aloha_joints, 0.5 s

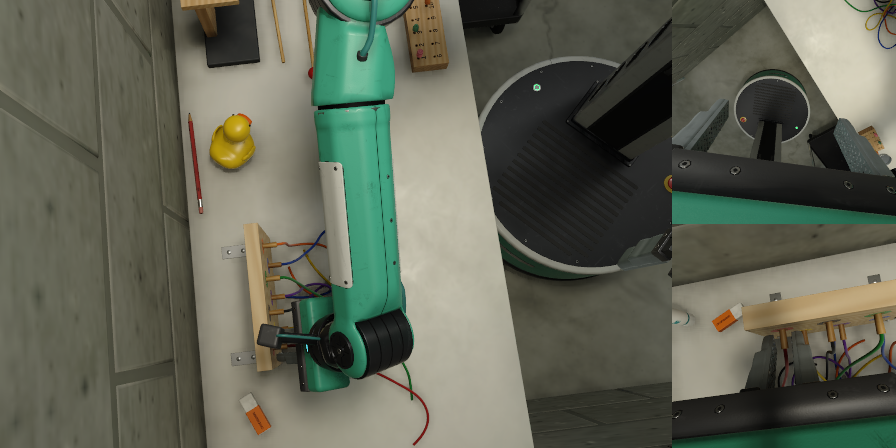R joints 89 28 -111 72 -118 72 -80, 780 -276 124, 37 -37 -85, -71 -71 0, 17. L joints 110 19 -85 99 -69 97 -97, 501 -2 424, 0 0 -100, 0 -100 0, 110. Torso joints 665. Camera 713 -233 964, -13 -11 -99, -62 79 -1
[1.922, 0.326, -1.490, 1.736, -1.210, 1.701, -1.694, 1.00, 1.558, 0.490, -1.940, 1.265, -2.055, 1.251, -1.394, 0.15, 0.665]

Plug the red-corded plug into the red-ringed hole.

[1.923, 0.327, -1.490, 1.737, -1.210, 1.701, -1.694, 1.00, 1.580, 0.496, -1.939, 1.339, -2.059, 1.294, -1.345, 0.15, 0.665]
